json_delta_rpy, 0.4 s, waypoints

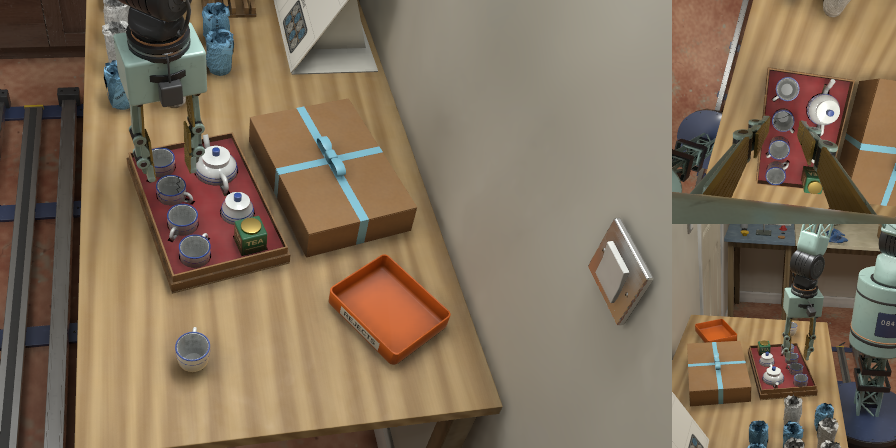R 495 -417 110, 0 -2 -100, 22 -98 2, 57. Camera -488 -421 1067, 64 -20 -74, -17 -98 11

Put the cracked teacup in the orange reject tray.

{"arm": {"position": {"x": -0.4, "y": 1.0, "z": -50.7}, "rotation": {"roll": 0.8, "pitch": 0.1, "yaw": 0.1}}}
